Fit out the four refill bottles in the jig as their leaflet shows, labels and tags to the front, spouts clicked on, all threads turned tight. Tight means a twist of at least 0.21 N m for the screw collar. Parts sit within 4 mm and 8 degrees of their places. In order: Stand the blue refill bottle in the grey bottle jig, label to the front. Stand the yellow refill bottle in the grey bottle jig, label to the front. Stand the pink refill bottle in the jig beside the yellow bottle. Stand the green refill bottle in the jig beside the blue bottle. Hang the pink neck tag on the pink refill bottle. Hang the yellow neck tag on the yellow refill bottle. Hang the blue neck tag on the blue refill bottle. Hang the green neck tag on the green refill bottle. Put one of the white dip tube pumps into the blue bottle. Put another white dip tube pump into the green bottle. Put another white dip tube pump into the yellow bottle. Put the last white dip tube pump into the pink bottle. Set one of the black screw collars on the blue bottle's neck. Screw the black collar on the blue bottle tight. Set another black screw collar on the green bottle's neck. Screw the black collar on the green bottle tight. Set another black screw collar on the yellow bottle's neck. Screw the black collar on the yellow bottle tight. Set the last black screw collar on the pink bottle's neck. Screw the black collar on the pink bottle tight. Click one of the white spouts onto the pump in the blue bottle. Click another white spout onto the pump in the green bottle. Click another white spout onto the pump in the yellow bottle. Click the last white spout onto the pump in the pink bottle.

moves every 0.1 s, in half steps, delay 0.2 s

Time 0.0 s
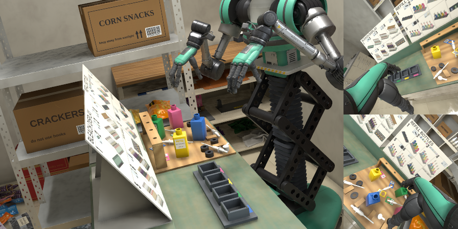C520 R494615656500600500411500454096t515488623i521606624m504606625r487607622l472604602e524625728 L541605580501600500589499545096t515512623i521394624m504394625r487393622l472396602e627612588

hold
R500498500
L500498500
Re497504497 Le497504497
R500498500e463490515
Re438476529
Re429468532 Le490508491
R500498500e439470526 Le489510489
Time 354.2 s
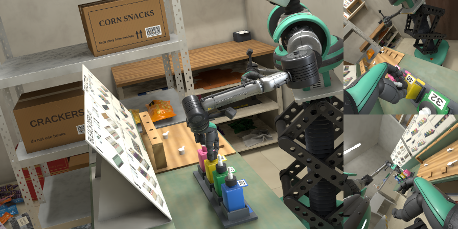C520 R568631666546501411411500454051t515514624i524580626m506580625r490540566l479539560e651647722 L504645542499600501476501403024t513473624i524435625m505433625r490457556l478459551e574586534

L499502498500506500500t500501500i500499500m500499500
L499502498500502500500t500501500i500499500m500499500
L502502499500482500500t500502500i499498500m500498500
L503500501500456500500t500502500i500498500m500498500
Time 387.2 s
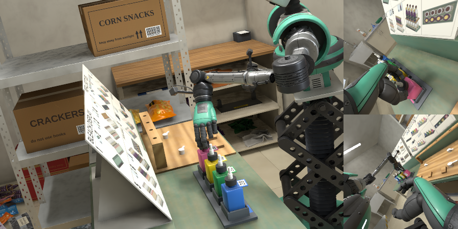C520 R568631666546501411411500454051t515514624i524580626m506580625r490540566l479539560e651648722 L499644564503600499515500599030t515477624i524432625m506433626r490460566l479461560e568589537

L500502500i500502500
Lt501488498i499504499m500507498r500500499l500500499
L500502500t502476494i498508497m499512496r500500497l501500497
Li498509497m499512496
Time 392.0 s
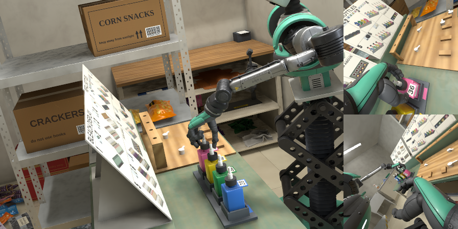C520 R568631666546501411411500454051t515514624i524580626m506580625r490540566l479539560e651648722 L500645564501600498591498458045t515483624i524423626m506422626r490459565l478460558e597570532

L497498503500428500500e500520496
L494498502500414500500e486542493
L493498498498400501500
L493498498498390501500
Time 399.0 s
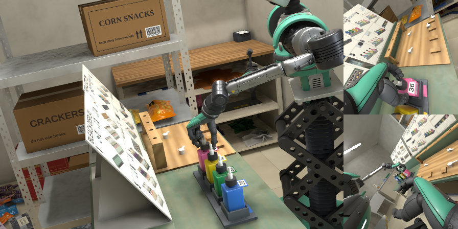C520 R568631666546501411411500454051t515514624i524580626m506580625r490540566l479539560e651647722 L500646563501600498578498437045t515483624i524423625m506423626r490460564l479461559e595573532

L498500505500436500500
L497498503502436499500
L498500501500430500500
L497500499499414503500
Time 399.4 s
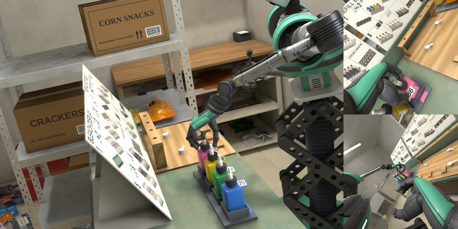C520 R568631666546501411411500454051t515514624i524580626m506580625r490540566l479539560e651648722 L500646564501600498598498480045t515483624i524423625m506423626r490460566l479461560e595562534

L493498498499400503500
L492496497499390503500
L494498496498394501500
L499500496498412501500
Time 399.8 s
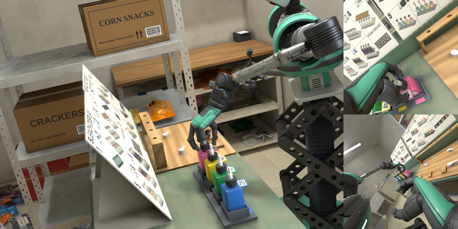C520 R568631666546501411411500454051t515514624i524580626m506580625r490540566l479539560e651648722 L499645564501600499593500536045t515483624i524423625m506423626r490460566l479461560e591567533

L503500497499438498500
L504500499499468498500
hold
hold
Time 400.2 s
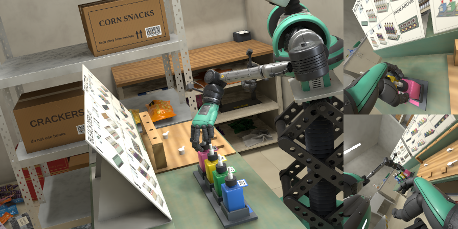C520 R568631666546501411411500454051t515514624i524580626m506580625r490540566l479539560e651648722 L499645563500600499553501585045t515483624i524423625m506423626r490460566l479461560e579583533

hold
L498500501499496498500t500499500i500501500m500502500
L499498503499494498500t500495500i500505500m500506500
L499498503
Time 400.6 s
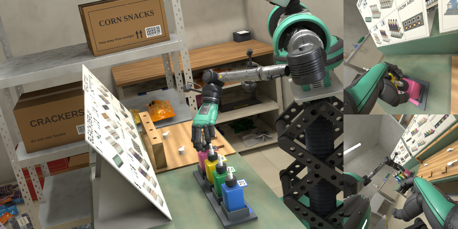C520 R568631666546501411411500454051t515514624i524580626m506580625r490540566l479539560e651648722 L499645563501600499552501586045t515483624i524423625m506423626r490460566l479461560e579583533

Lt500495500i500505500m500506500
L500500500t500496500i500505500m500506500
Lt500496500i500505500m500506500
Lt500496500i500505500m500506500
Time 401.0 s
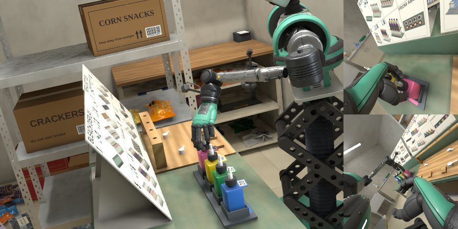C520 R568631666546501411411500454051t515514624i524580626m506580625r490540566l479539560e651648722 L499645563501600499549501587035t515479624i524428625m506429626r490460566l479461560e577585533

Lt500501500i500505500m500501499
Li500505500m500500499
L500502500i500506500
Li500503500
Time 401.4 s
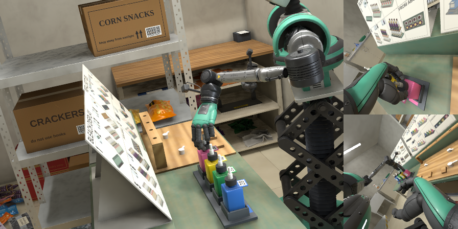C520 R568631666546501411411500454051t515514624i524580626m506580625r490540566l479539560e651648722 L499645563502600499549501587028t515478625i524435626m507433626r490460566l479461560e577585533

Lt501488498i499504499m500505499r500500499l500500499
Lt502480495i498507497m499508497r500500497l501500497
L500502500500502500500m499508497
L502502499500520500500t502480494i498510496m499509496r500500497
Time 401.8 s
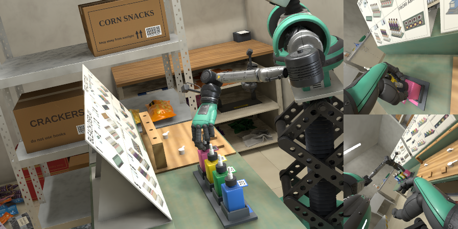C520 R568631666546501411411500454051t515514624i524580626m506580625r490540566l479539560e651648722 L499645563502600499549501587026t515477624i524437626m507434625r490460566l479461559e577585533

L504500499500544500500t502480495m500510497r500500497l501500497
L505500496500576500500t501479494i499511496m500510496
L503502497502598499500t501476493i499513496m500511496r500500497
L503502497502608499500t500473491i498514495m500512495r500500497l500500498e569414507
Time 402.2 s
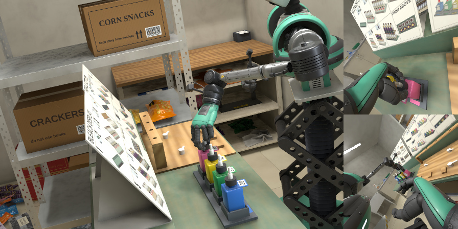C520 R568631666546501411411500454051t515514624i524580626m506580625r490540566l479539560e651648722 L499645563501600498566501575024t516475624i523437625m506435625r490460562l479461556e580581533

L504502499504606499500t501471490m500513495l500500498
L503502497503590501500t500472490r500499497l500500498
L501502497503574501500l500499498
L501502497501562502500
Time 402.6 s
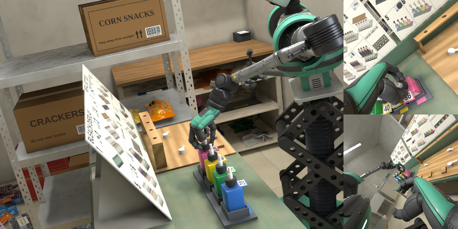C520 R568631666546501411411500454051t515514624i524580626m506580625r490540566l479539560e651648722 L499646563502600498599498513024t516475624i524437625m506435625r491460558l479461553e593565534

L500502496501560502500
L500502494500560500500r499499499l500499499
L499502496502562499500
L499504498502564499500
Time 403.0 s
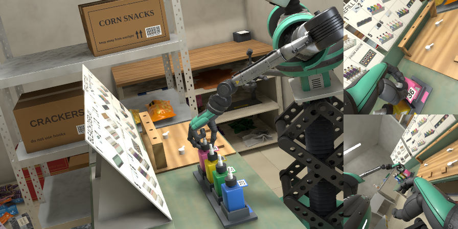C520 R568631666546501411411500454051t515514624i524580626m506580625r490540566l479539560e651648722 L499646563500600498595499469024t516475624i524437625m506435625r491459557l479460552e595560535

L499504498502576499500r500498500l500499500
L497502499500594500500
L497502499502608499500
L497502499502614499500
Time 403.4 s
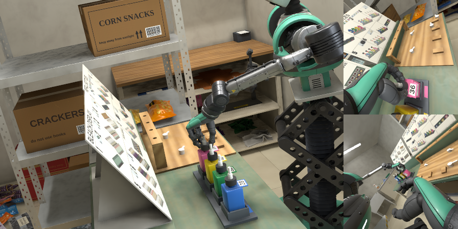C520 R568631666546501411411500454051t515514624i524580626m506580625r490540566l479539560e651648722 L499645563500600499570499428024t516475624i524437625m507435625r490458556l478458551e593570532

L500502500502602499500
L502504499499580498500
L504502499499550498500t499472490
hold
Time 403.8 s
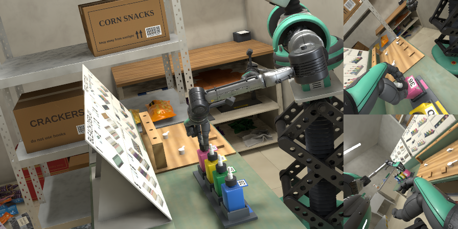C520 R568631666546501411411500454051t515514624i524580626m506580625r490540566l479539560e651648722 L499645564499600501500501400024t517474624i523436625m506435625r490457556l478458551e577585533

Lt496473491i498515495
hold
hold
L499502498498514501500
L499504498498526501500
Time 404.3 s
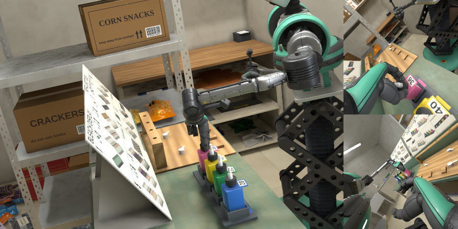C520 R568631666546501411411500454051t515514624i524580626m506580625r490540566l479539560e651648722 L500645564499600501490501400024t518474624i523436625m506435625r490457556l478458551e575587534

L499504498498532501500
L499502498497530499500t495473491
L501502497499520498500
Lt492473491
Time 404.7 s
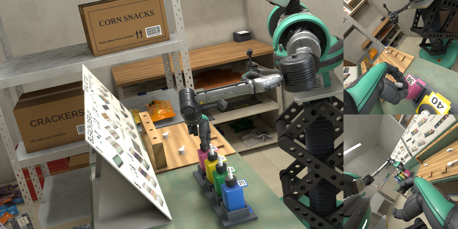C520 R568631666546501411411500454051t515514624i524580626m506580625r490540566l479539560e651648722 L500645564499600500477500403024t518474624i523436625m506435625r490457556l478458551e572589535

hold
hold
L499504498500510500500
L497504499501518502500t491474490
L497504499501522502500
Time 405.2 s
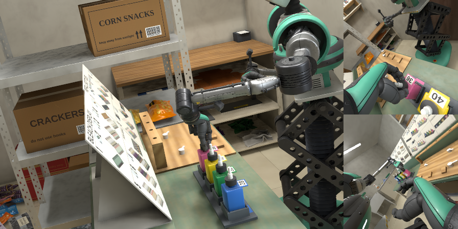C520 R568631666546501411411500454051t515514624i524580626m506580625r490540566l479539560e651648722 L500645563500600500470500405023t519474624i523436625m506435625r490457556l478458551e570590536

L499502498498522501500
Lt489474490
L498502501500508500500
hold
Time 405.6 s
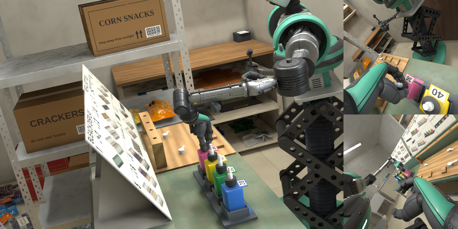C520 R568631666546501411411500454051t515514624i524580626m506580625r490540566l479539560e651648722 L500645563499600500458500409023t519473624i523436625m505435625r490457556l478458551e568592537

L499502498
Lt487474490
L499504498t494487496i499508498m500507497
Lt501500500i500501500m500501500
Lt500501500i500499500m500499500
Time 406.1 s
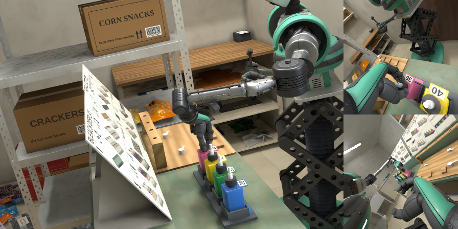C520 R568631666546501411411500454051t515514624i524580626m506580625r490540566l479539560e651648722 L500645563499600501457500410023t519473624i523436625m505435625r490457556l478458551e568592537

Lt499502500i500498500m500498500
Lt498502500i500498500m500498500
Lt498503500i500498500m500498500
L500496500500498500500t497508500i500490500m501491500r500502503l501502502
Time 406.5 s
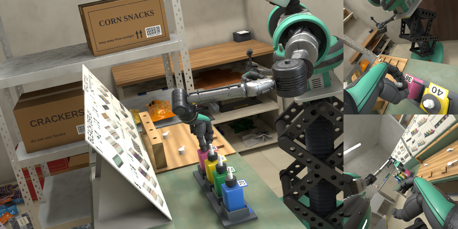C520 R568631666546501411411500454051t515514624i524580626m506580625r490540566l479539560e651648722 L500646563499600500456500410027t520475624i524434625m505432625r490457556l478458551e567592537

L500488500t497510500i500487500m501487500r500501503l500501503
L503470497500488500500i500490500m501490500r500502506l501502505
L505450491500476500500t498504500m500496500l500501504
L502438499500458500500
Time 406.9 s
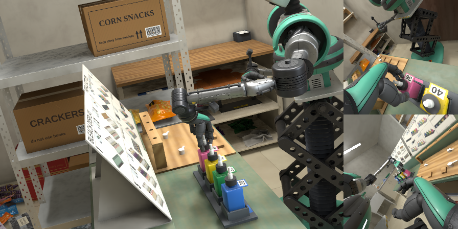C520 R568631666546501411411500454051t515514624i524580626m506580625r490540566l479539560e651648722 L500645563499600500457500410046t517484624i524423626m506422625r490458559l478459553e568592537

L494436517500442500500t499500500m500501500r500500502l500500502
L480448547500428500500r500500502
L466466578500420500500r500500502l500500502
L455490604503416501500r500500502
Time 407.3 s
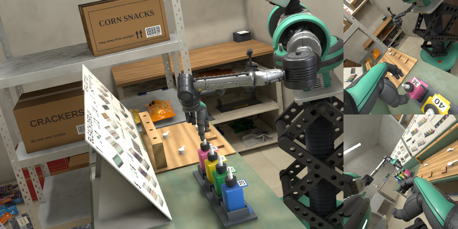C520 R568631666546501411411500454051t515514624i524580626m506580625r490540566l479539560e651648722 L499633564499600499488499401050t516486624i524421626m506420625r490459563l478460557e574586534

L451512614503416501500
L451536610501416502500r500501501l501500501
L456556601501418502500
L460574593501420502500
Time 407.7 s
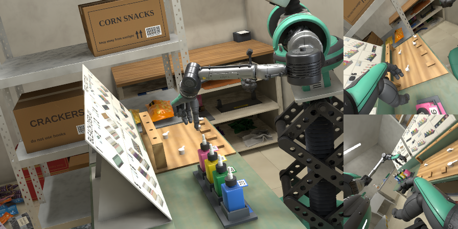C520 R568631666546501411411500454051t515514624i524580626m506580625r490540566l479539560e651648722 L490632584501600498545498411050t515486624i524421626m506421625r490459565l478460559e577584534

L464588588501422502500
L464592583501424504500e440558534
L467588575500430504500
L473572562500442504500
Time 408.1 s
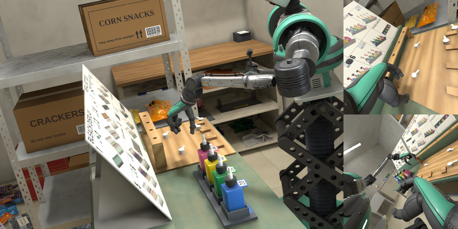C520 R568631666546501411411500454051t515514624i524580626m506580625r490540566l479539560e651648722 L482648602502600498586497448050t515486624i524421626m506421625r490460566l479460559e569592537

L483554543499458503500
L489534526499472503500
L494516511
hold
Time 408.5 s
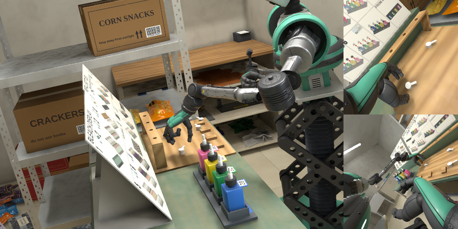C520 R568631666546501411411500454051t515514624i524580626m506580625r490540566l479539560e651647722 L476660612501600499598499483050t515486624i524421626m506421625r490460566l479460559e559603545

L500500500
hold
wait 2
L500518500500496500500t500495500i500505500m500504500
L497534499500494500500m500505500
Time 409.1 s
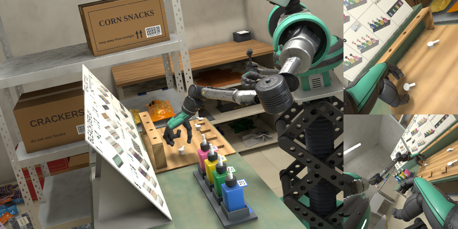C520 R568631666546501411411500454051t515514624i524580626m506580625r490540566l479539560e651647722 L476662613500600499599500486050t515486624i524421626m506421625r490460566l479460559e557605546

L500540500t500495500i500506500m500505500
L497532499498498501500t500496500i500506500m500505500
L500520500t499496500i500506500m500505500
Li500506500m500505500
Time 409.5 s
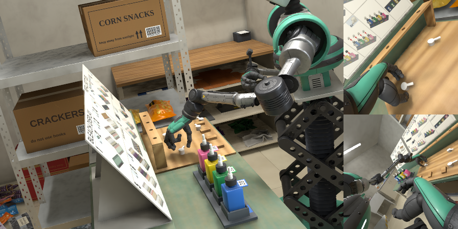C520 R568631666546501411411500454051t515514624i524580626m506580625r490540566l479539560e651647722 L476667613500600499599500489041t516482624i524426626m506425625r490460566l479460559e557608547

Lt500496500i500506500m500505500
Lt500496500i500506500m500505500
Lt500496500i500506500m500505500
Lt500496500i500506500m500505500
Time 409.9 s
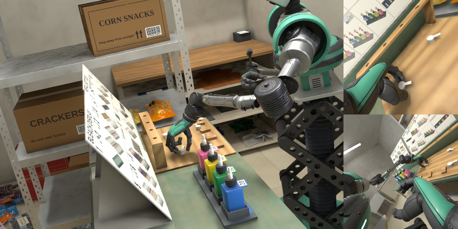C520 R568631666546501411411500454051t515514624i524580626m506580625r490540566l479539560e651647722 L476670613500600498599500489029t515477624i524434626m506432625r490460566l479460559e557609548

Lt500496500i500506500m500505500
Lt500495500i500506500m500505500
Lt499500500i500507500m500505500
Lt500496499i499503499m500501499
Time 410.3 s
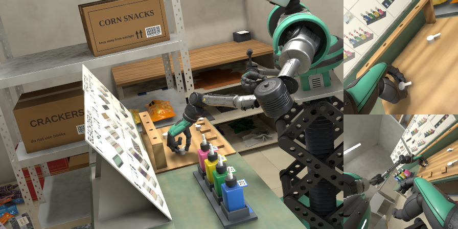C520 R568631666546501411411500454051t515514624i524580626m506580625r490540566l479539560e651647722 L476670613500600498599500489019t515473624i524440626m506437625r490460566l479460559e557609548

Lt501491498i499503498m500502498r500499498l500500498
L500496500t502485496i499503497m500503497r500500497
L500490500t502487497m500504498r500500497l501500497
L502478495t501488497i499507498m500506498r500500497
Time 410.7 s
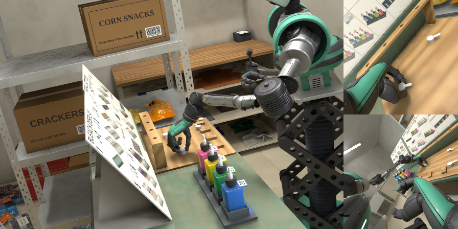C520 R568631666546501411411500454051t515514624i524580626m506580625r490540566l479539560e651647722 L476670613500600498599500489016t515472624i524443626m506439625r490460565l479460559e557609548

L506466487500504500500i498507498r500500497l501500498
L510450470500508500500m500507498r500500497l500500498
L516438448500514500500
L524428426500520500500r500500497l500500498
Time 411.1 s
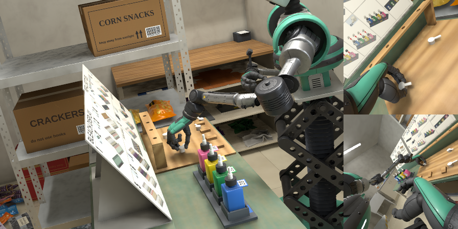C520 R568631666546501411411500454051t515514624i524580626m506580625r490540566l479539560e651647722 L476665612500600498599500487015t515471624i524443626m506439625r490460561l479460556e559605545

L530424407502526499500
L533422394501530497500t502488497r500499498l500499498
L534420390500530500500
L534418390500530500500
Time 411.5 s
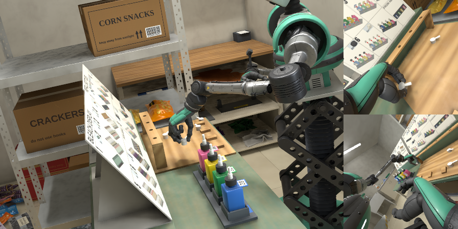C520 R568631666546501411411500454051t515514624i524580626m506580625r490540566l479539560e651647722 L482651596500600498596500473015t515471624i524443626m507439625r491460558l479460553e573589535

L534418390502530499500t501488497r499499499l500499498e578436486
L533422388502530499500
L535428387502530499500
L538444384501532497500r500499499
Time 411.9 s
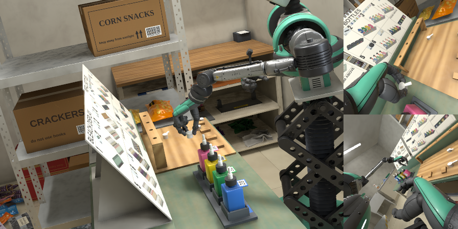C520 R568631666546501411411500454051t515514624i524580626m506580625r490540566l479539560e651647722 L488637577500600498590500455015t516471624i524443626m507439625r490459558l479459552e586577532

L538458379501532497500
L538476373499530498500
L538492369500530500500
L540504368502532499500
